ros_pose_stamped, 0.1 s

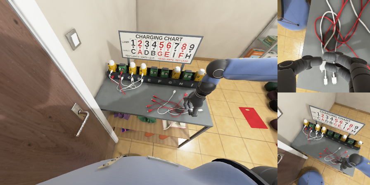R 507 -349 47, 1 0 -100, 100 5 1, 3, tips 0 -15 158, 15 8 160, -15 13 161. Base. Camera 131 -5 713, 62 2 -79, 3 -100 0
pose: {position: {x: 0.5072, y: -0.3491, z: 0.0474}, orientation: {x: 0.688, y: 0.726, z: 0.002, w: 0.003}}
gripper: {position: 0.0028}
thumb: {thumb_x: 0.0000, thumb_y: -0.0145, thumb_z: 0.1576}
index: {index_x: 0.0152, index_y: 0.0080, index_z: 0.1604}
middle: {middle_x: -0.0152, middle_y: 0.0134, middle_z: 0.1605}
base: {forward: 0.0000, left: 0.0000, turn_left: 0.000}

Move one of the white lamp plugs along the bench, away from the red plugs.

pose: {position: {x: 0.4749, y: -0.3603, z: 0.0301}, orientation: {x: 0.751, y: 0.660, z: -0.001, w: -0.001}}
gripper: {position: 0.0000}
thumb: {thumb_x: 0.0000, thumb_y: 0.0004, thumb_z: 0.1486}
index: {index_x: 0.0152, index_y: -0.0058, index_z: 0.1524}
middle: {middle_x: -0.0152, middle_y: -0.0011, middle_z: 0.1526}
